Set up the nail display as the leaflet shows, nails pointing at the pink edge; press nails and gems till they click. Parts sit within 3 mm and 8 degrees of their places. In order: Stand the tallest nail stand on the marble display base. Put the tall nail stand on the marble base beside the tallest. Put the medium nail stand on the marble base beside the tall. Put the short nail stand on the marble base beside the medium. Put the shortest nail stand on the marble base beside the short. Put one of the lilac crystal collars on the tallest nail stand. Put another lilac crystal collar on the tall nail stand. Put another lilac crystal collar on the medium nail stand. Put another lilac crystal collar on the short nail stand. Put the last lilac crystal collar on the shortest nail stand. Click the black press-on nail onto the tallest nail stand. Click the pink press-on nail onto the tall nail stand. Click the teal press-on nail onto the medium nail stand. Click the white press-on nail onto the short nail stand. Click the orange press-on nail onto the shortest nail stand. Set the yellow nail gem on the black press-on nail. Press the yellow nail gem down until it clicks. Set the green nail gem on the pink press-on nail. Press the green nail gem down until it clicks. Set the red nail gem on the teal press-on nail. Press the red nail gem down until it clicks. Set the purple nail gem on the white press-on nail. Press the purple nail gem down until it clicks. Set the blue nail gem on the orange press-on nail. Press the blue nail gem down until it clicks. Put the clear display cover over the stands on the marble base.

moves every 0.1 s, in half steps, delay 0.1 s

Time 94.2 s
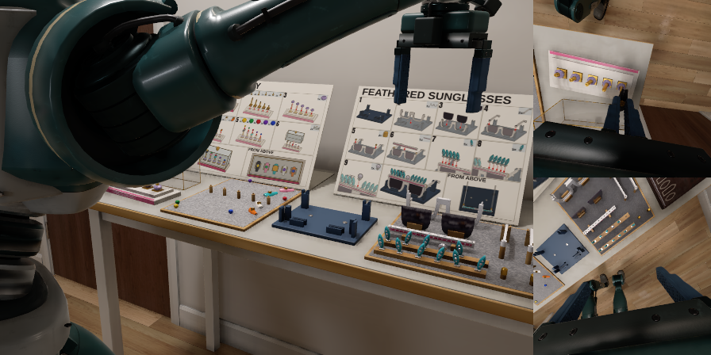C516 R561522421500600500561500421110e540479350 L402568543499600500418499557009e340514500

L501512502
L501522502499500498500
L500520500
L500512500
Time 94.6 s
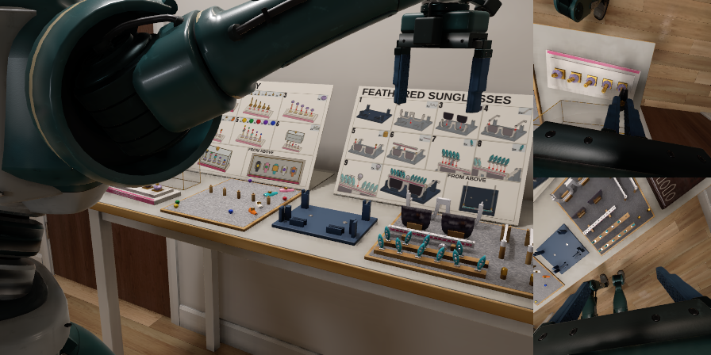C516 R561522421500600500561500421110e540479350 L402571543499600499418500557009e341514500

L500510500
L500510500
L500506500
hold
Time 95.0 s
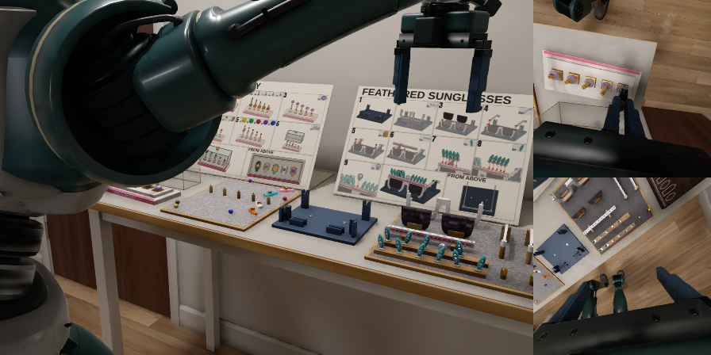C516 R561522421500600500561500421110e540479350 L402573543499600499418500557009e341514500

hold
L500508500
L500514500
L500520500
L500526500
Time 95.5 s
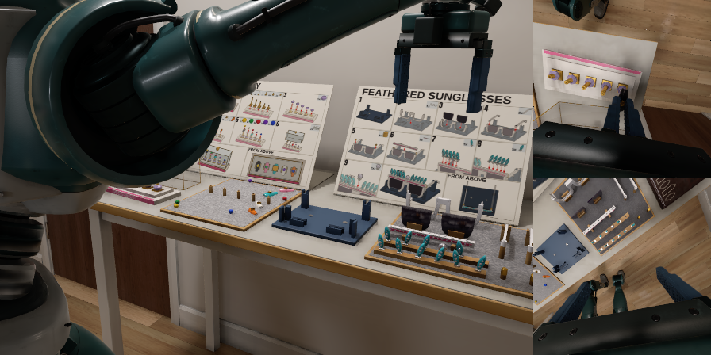C516 R561522421500600500561500421110e540479350 L402573543500600500418500557009e341514500

hold
L497524499
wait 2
L497512499
L497500499498500501510
